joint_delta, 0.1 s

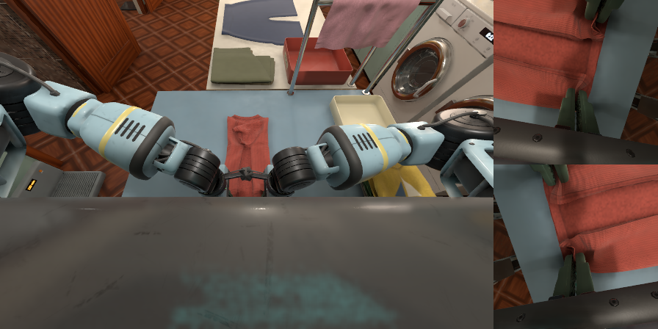R joints 96 30 -102 130 63 -75 12, 301 -57 818, -1 17 -99, 100 1 -1, 4. L joints 114 25 -119 130 66 -58 21, 302 56 818, 0 -19 -98, -100 0 0, 5. Torso joints 428. Base. Head 0 63. Camera 164 0 1317, 45 0 -89, 0 -100 0

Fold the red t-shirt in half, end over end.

R510501510503517494498502 L513504510505520496492502 B500500500
